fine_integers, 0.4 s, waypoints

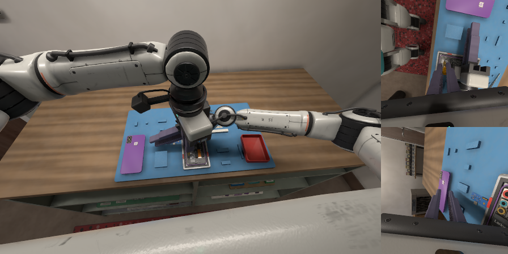R 417 80 56, 4 90 -43, -2 -43 -90, 20. L 342 -30 134, 0 0 -100, 96 28 0, 10. Base. Head -8 54. Camera 142 -10 507, 58 -8 -81, -13 -99 0
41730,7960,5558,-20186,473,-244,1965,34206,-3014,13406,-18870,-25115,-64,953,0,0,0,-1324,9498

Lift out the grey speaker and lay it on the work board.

41729,7957,5567,-20197,469,-248,1965,34116,-3012,13272,-18871,-25119,-66,0,-1,-2,-1,-1335,9489
